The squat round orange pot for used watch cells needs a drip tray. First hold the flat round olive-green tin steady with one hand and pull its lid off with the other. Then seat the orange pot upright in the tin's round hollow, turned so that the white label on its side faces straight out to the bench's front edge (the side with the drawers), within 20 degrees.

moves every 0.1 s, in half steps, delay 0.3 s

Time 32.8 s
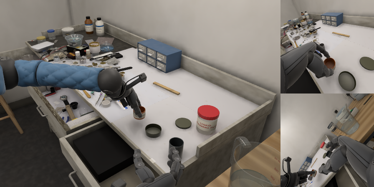C531 R508615358492500600599513508072t517502624i528591625m506590624r483591621e518635243 L497627426542591502517494402025t516484624i526430625m506455564r487458557e401578401

L511496489498536500500
L511498489500536500500
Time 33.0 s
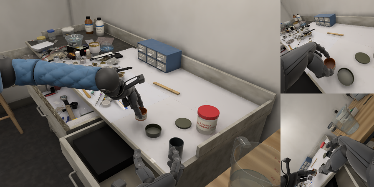C531 R508615358492500600599513508072t517502624i528591625m506590624r483591621e518635243 L498627424542591495500495400025t516484624i526430625m506455563r487458557e398576401

L511498491500534498500
L511498489500534498500
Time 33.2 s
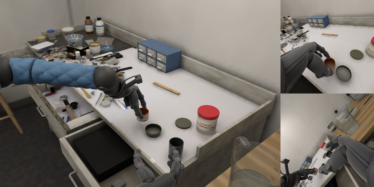C531 R508615358492500600599513508072t517502624i528591625m506590624r483591621e518635243 L500626423540591489486494401025t516484624i526430625m506455563r487458557e397576401

L512498487500534500500
L511500489500534500500
